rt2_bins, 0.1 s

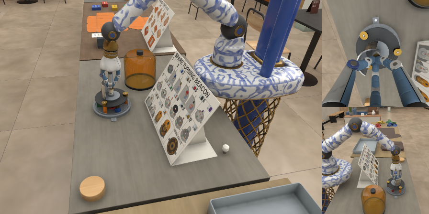R 622 15 127, 9 -6 -99, -81 57 -11, 0, tips 0 -8 147, 5 3 146, -8 5 146. Base. Camera 633 984 722, -20 -77 -60, -97 22 4

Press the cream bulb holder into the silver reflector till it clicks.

0 128 128 127 128 128 128 255 128 128 128 128 128 128 128 128 128 128 128 128
